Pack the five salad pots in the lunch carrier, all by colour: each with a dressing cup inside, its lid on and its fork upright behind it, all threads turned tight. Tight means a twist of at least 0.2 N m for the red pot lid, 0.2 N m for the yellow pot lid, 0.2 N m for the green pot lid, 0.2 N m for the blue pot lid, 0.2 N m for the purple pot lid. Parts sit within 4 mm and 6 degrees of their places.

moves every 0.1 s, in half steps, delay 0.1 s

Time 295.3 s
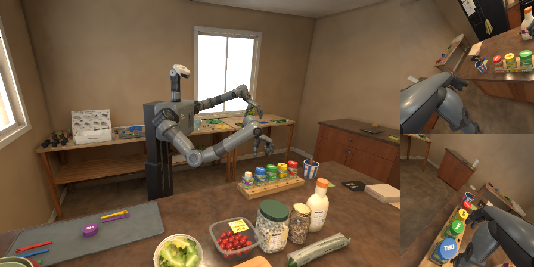C519 R592613508500600500596500529073t516502624i528591625m506591624r487540566e497611485 L605584617500600500408500538096t517513622i529394623m506393625r482393621e523572686

hold
hold
hold
hold
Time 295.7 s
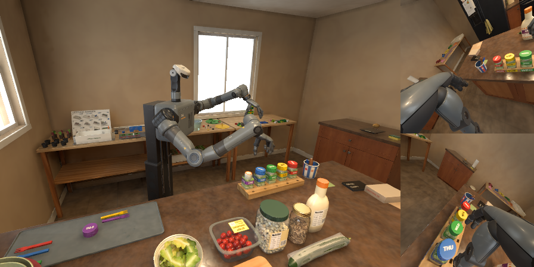C519 R593613508500600500596500529073t516502624i528591625m506591624r487540567e498610485 L605584617500600500408500538096t517513622i529394623m506393625r482393621e523572686

hold
R498500499501498498500
R498498499504496495500
R498498499506496491500e487508490
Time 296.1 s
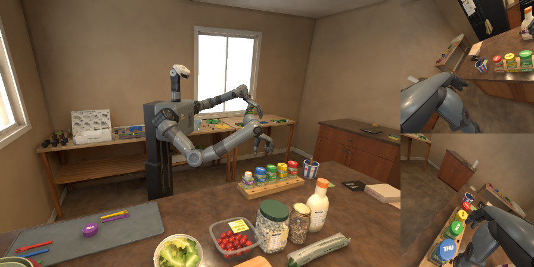C519 R592613508501600501595499530073t516502624i528591625m506591624r487540567e497611485 L605584617500600500408500538096t517513622i529394623m506393625r482393621e523572686

R496496498507494488500
R494494500509492484500e473512481
R491492501511490479500e465512475
R489488500512490475500e459514474
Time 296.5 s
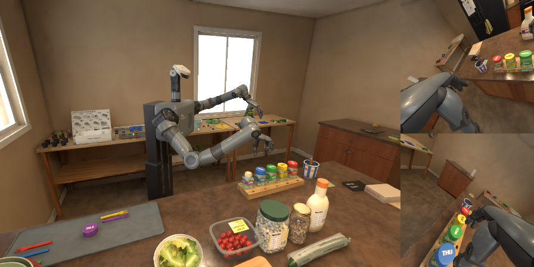C519 R592612508513599508592485535073t516502624i528591625m506591624r487540567e492613481 L605584617500600500408500538096t517513622i529394623m506393625r482393621e523572686

R484484502517490474500e454516475
R479480504518488473500e449516473
R472476504521490470500e441516470
R467472502524492469500e433516468
